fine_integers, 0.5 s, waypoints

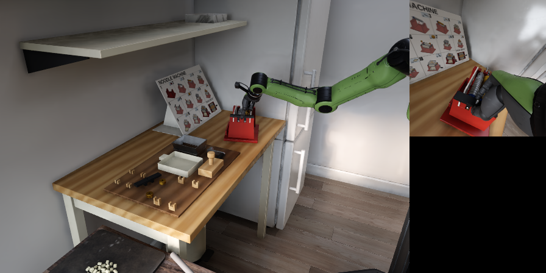R 506 -580 947, 25 -9 -96, -32 -95 1, 6, tips 15 32 124, 15 61 125, 7 45 63, -10 43 56. Base. Camera 869 774 1467, -12 -90 -41, -99 14 0
50607,-57968,94685,30224,-4917,4064,589,1505,3231,12377,1539,6140,12502,658,4500,6302,-988,4331,5550,0,0,0

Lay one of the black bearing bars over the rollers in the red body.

50662,-57964,94623,30216,-4927,4032,1335,1495,2709,12394,1543,6591,12533,654,4506,6301,-987,4337,5551,2,0,0
